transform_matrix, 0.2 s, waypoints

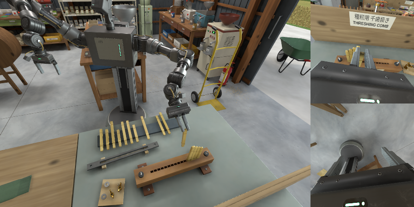R 409 -333 270, 0 0 -100, 0 -100 0, 110. L 762 555 242, 87 37 -34, 35 -93 -12, 15. Base. Camera 1182 440 769, -74 -5 -67, -9 100 3
right matrix: 1.000 0.000 0.000 0.409 0.000 -1.000 0.000 -0.333 0.000 0.000 -1.000 0.270; gripper: 0.110
left matrix: 0.357 0.347 0.867 0.762 0.014 -0.930 0.367 0.555 0.934 -0.118 -0.337 0.242; gripper: 0.015
base: 0.000 0.000 0.000

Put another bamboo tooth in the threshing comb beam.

left matrix: 0.279 0.386 0.879 0.813 0.104 -0.922 0.372 0.570 0.955 -0.012 -0.298 0.258; gripper: 0.000
